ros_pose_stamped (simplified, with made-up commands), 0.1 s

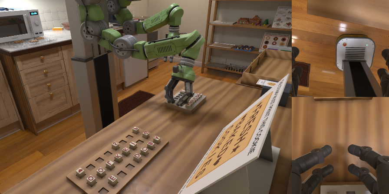R 529 -259 77, -8 -45 -89, -99 16 0, 24, tips 18 -20 147, 18 20 147, -18 20 147, -18 -20 146. L 343 182 127, 0 0 -100, 0 -100 0, 126, tips 18 74 147, 18 -74 147, -18 -74 147, -18 74 147. Base. Camera 773 -978 486, -42 78 -46, 89 46 -2
right_pose: {position: {x: 0.5286, y: -0.2589, z: 0.0770}, orientation: {x: 0.629, y: -0.741, z: 0.153, w: 0.182}}
right_gripper: {position: 0.0244}
right_thumb: {thumb_x: 0.0184, thumb_y: -0.0205, thumb_z: 0.1467}
right_index: {index_x: 0.0184, index_y: 0.0199, index_z: 0.1465}
right_middle: {middle_x: -0.0184, middle_y: 0.0202, middle_z: 0.1466}
right_ring: {ring_x: -0.0184, ring_y: -0.0198, ring_z: 0.1463}
left_pose: {position: {x: 0.3435, y: 0.1817, z: 0.1270}, orientation: {x: 1.000, y: 0.000, z: -0.001, w: 0.001}}
left_gripper: {position: 0.1261}
left_thumb: {thumb_x: 0.0184, thumb_y: 0.0740, thumb_z: 0.1466}
left_index: {index_x: 0.0184, index_y: -0.0741, index_z: 0.1465}
left_middle: {middle_x: -0.0184, middle_y: -0.0741, middle_z: 0.1465}
left_ring: {ring_x: -0.0184, ring_y: 0.0741, ring_z: 0.1465}
base: {forward: 0.0000, left: 0.0000, turn_left: 0.000}

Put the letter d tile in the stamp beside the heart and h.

right_pose: {position: {x: 0.5260, y: -0.3127, z: 0.0763}, orientation: {x: 0.628, y: -0.740, z: 0.156, w: 0.184}}
right_gripper: {position: 0.0245}
right_thumb: {thumb_x: 0.0184, thumb_y: -0.0200, thumb_z: 0.1468}
right_index: {index_x: 0.0184, index_y: 0.0202, index_z: 0.1466}
right_middle: {middle_x: -0.0184, middle_y: 0.0209, middle_z: 0.1466}
right_ring: {ring_x: -0.0184, ring_y: -0.0201, ring_z: 0.1464}
left_pose: {position: {x: 0.3434, y: 0.1816, z: 0.1271}, orientation: {x: 1.000, y: 0.000, z: 0.000, w: 0.000}}
base: {forward: -0.0001, left: 0.0000, turn_left: 0.000}
